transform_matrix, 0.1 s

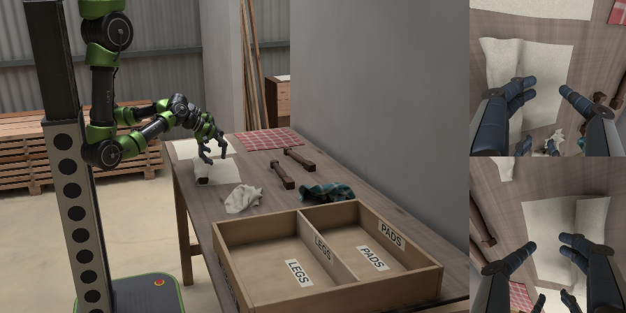R 424 -79 86, 31 0 -95, -94 13 -31, 35, tips 0 -27 145, 12 25 146, -12 26 146. L 445 68 84, 31 -7 -95, 94 -9 32, 35, tips 0 26 145, 12 -26 147, -12 -25 146. Base. Camera 113 -1650 685, 22 91 -35, 97 -25 -4
right matrix: -0.121 -0.943 0.309 0.424 -0.992 0.126 -0.003 -0.079 -0.036 -0.307 -0.951 0.086; gripper: 0.035; thumb: 0.000 -0.027 0.145; index: 0.012 0.025 0.146; middle: -0.012 0.026 0.146
left matrix: 0.112 0.944 0.312 0.445 0.993 -0.095 -0.069 0.068 -0.035 0.317 -0.948 0.084; gripper: 0.035; thumb: 0.000 0.026 0.145; index: 0.012 -0.026 0.147; middle: -0.012 -0.025 0.146
base: 0.000 0.000 0.000

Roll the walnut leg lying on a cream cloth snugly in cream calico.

right matrix: -0.124 -0.969 0.215 0.442 -0.992 0.125 -0.006 -0.085 -0.021 -0.214 -0.977 0.078; thumb: 0.000 -0.027 0.146
left matrix: 0.109 0.969 0.223 0.463 0.994 -0.101 -0.045 0.068 -0.021 0.227 -0.974 0.077; thumb: 0.000 0.027 0.146; index: 0.012 -0.025 0.147; middle: -0.012 -0.026 0.146
